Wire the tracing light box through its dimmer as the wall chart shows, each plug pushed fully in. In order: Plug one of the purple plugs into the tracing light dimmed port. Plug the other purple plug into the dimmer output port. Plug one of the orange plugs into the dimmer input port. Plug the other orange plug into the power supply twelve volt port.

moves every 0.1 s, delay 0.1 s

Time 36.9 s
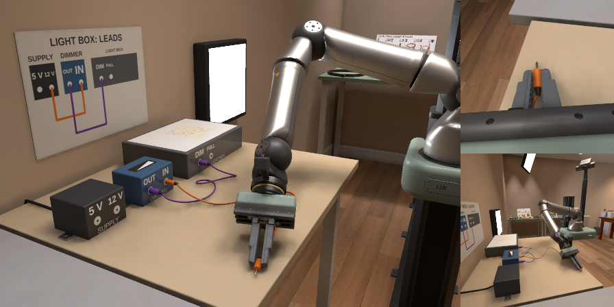C519 R511603399482557420403500522011e551516513

R486482505500514500500
R477483510500523500500
R470485515500528500500
R465487518500530501500
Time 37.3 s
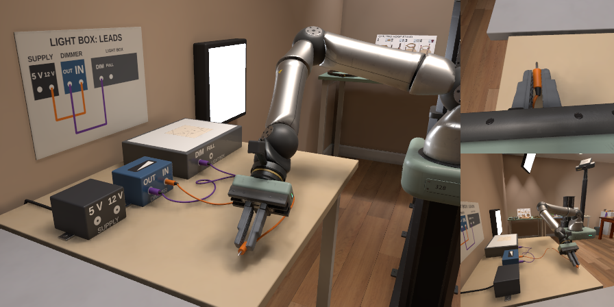C519 R503595402462558427411500546011e553520520

R461490520500530501500
R459493521500530500500e495528496
R459496521500530501500e492524489
R460498522500529501500e490518483
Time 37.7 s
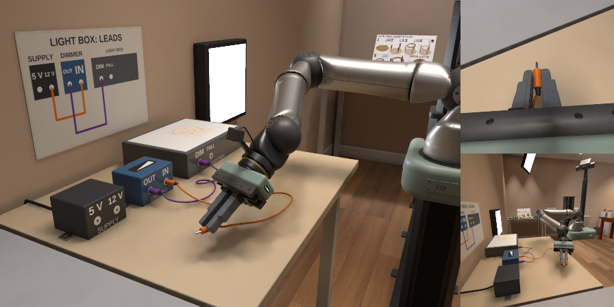C519 R486591411434558452441500581011e553536524

R460500522500529501500e488513478
R461503522500530500500e486508473
R462503522500530500500
R463504523501529501500
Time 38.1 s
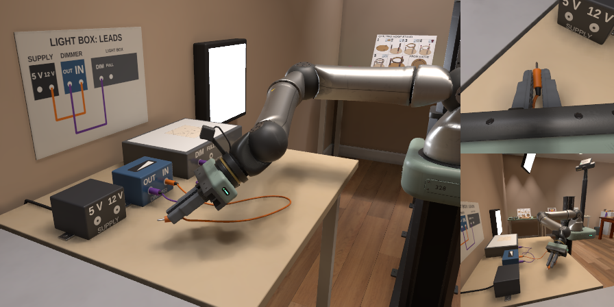C519 R468591422420558485482501598011e548542515

R467506522501529501500
R471507520500530500500
R475507518500530500500
R479507516501527500500
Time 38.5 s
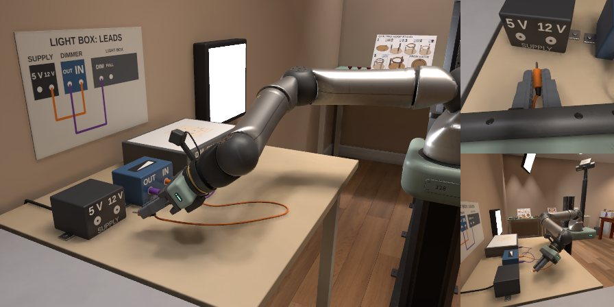C519 R454594432421558522527501596010e543543500

R484506511501517500500
R488505507501507501500
R493502503500502501500e499498493
Re500495498
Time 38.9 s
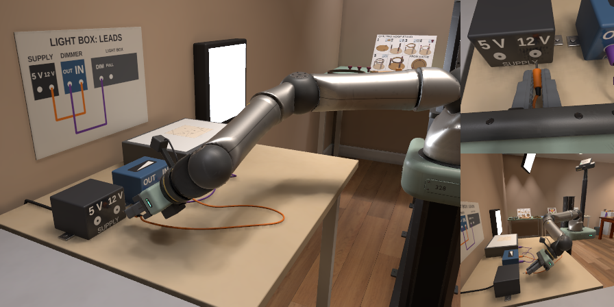C519 R448597436428557539548500588010e541545487

R500500500
hold
hold
R498499501
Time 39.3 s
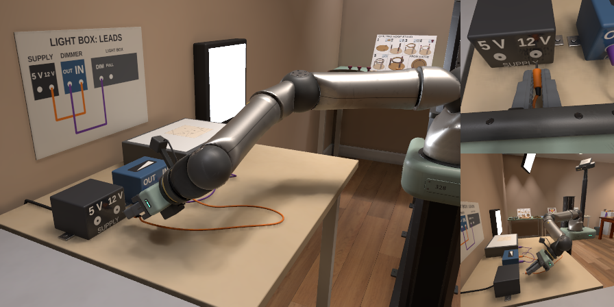C519 R448597436428557539548500588010e540544486

R495500502500501499500
R493500503
R493500503
R493500504
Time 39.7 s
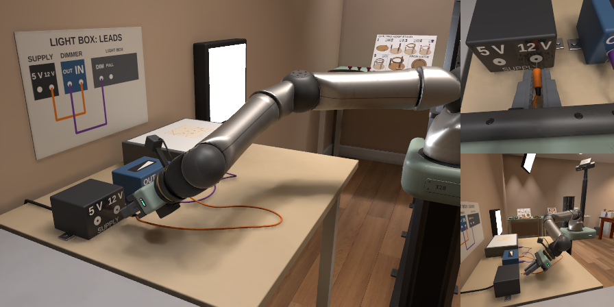C519 R445597438429558540549500587010e540544485

R494500503
R495500503
R494500504
R493500505
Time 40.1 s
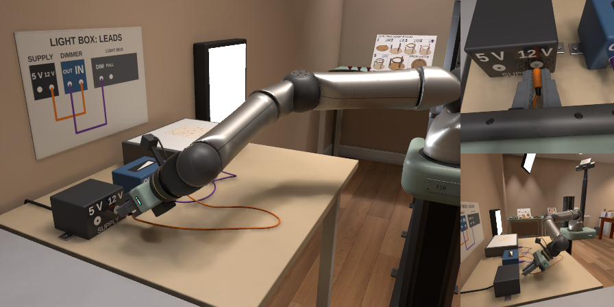C519 R443597439429558540549500587010e540543484

R494500505e500505501
R493500506
R492500506
R492500506
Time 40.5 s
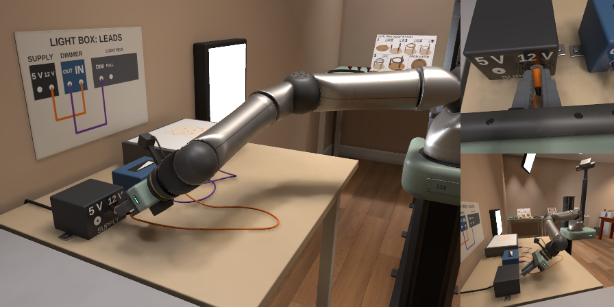C519 R442596439429559539548500588010e540544484

R493500506
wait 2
R496500504
R498500502
R499500501
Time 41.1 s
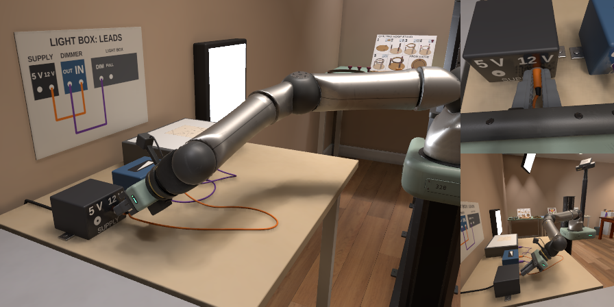C519 R442597440429559539548500588010e540544484

R500500500
hold
R501500500
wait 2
R501500500500500500518
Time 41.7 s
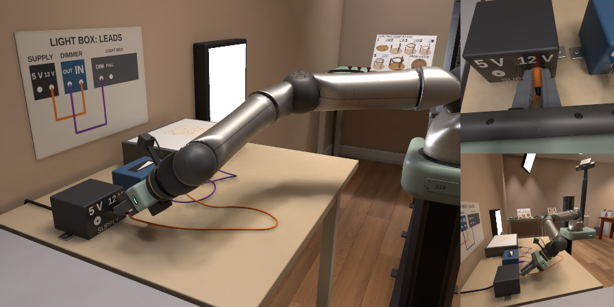C519 R442597440429558540548500588010e540544484

hold
hold
hold
R501498499
R506494496
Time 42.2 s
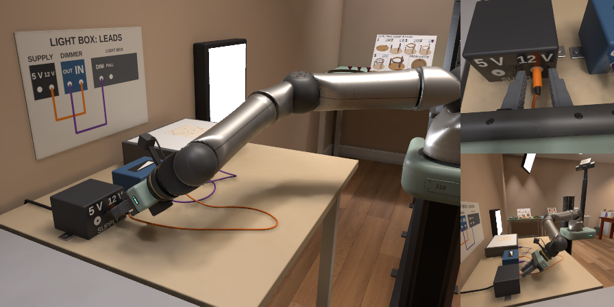C519 R442597440429558539548500588028e540544485

R512487493
R519479489e500489504
R526472486500500500531e501485506
R530466483e501479503
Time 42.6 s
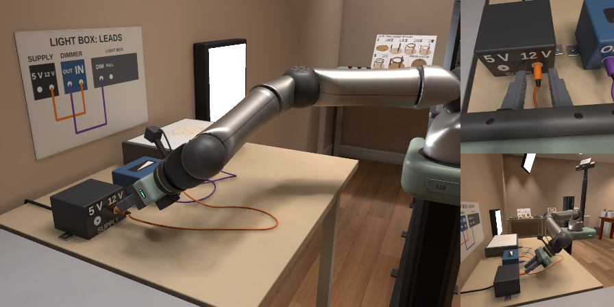C519 R447591436429558539548500588028e540540486

R531463483500500500540e501479501
R528467485500500500540e501483500
R522474488500501499540
R515483492500501499540
